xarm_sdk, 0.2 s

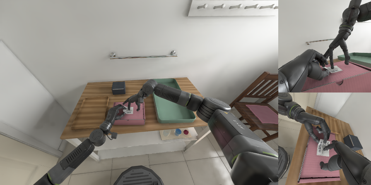R 483 -19 95, -16 -7 -99, 44 89 -13, 74, tips 15 33 124, 24 95 127, 4 150 106, -17 142 101, -38 123 85. L 475 62 97, 57 -61 -54, -70 -2 -72, 15, tips 14 -31 125, 23 -61 126, 6 -61 125, -10 -40 66, -21 -39 60. Base. Head -5 42. Camera 87 -8 633, 72 -6 -69, -9 -100 0
right.set_servo_cartesian([483.3, -18.6, 95.0, -172.3, -6.2, 152.9])
right.set_gripper_position(659)
right.move_thumb(15.1, 33.2, 124.2)
right.move_index(24.0, 95.3, 127.2)
right.move_middle(4.3, 149.9, 105.6)
right.move_ring(-17.3, 141.5, 100.6)
right.move_little(-38.4, 123.3, 84.6)
left.set_servo_cartesian([475.0, 62.4, 96.6, -127.2, -26.1, -118.3])
left.set_gripper_position(133)
left.move_thumb(14.0, -31.4, 125.0)
left.move_index(23.3, -61.5, 125.6)
left.move_middle(6.4, -61.4, 125.3)
left.move_ring(-9.9, -40.3, 66.1)
left.move_little(-21.3, -39.0, 59.6)
base.move(0.0, 0.0, 0.0)
head.move(-5.0, 41.9)

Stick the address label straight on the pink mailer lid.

right.set_servo_cartesian([482.9, -19.3, 91.1, -171.3, -6.1, 152.8])
right.set_gripper_position(674)
right.move_thumb(15.1, 33.0, 124.2)
right.move_index(23.9, 99.1, 126.7)
right.move_middle(4.3, 149.8, 105.7)
right.move_ring(-16.6, 142.2, 100.1)
right.move_little(-37.9, 123.4, 85.2)
left.set_servo_cartesian([465.9, 67.4, 97.7, -127.2, -26.3, -118.4])
left.set_gripper_position(162)
left.move_thumb(14.3, -28.7, 125.4)
left.move_index(23.3, -61.7, 125.6)
left.move_middle(6.4, -61.5, 125.6)
left.move_little(-21.1, -39.0, 59.7)
base.move(-0.1, 0.1, 0.0)
head.move(-5.1, 41.8)
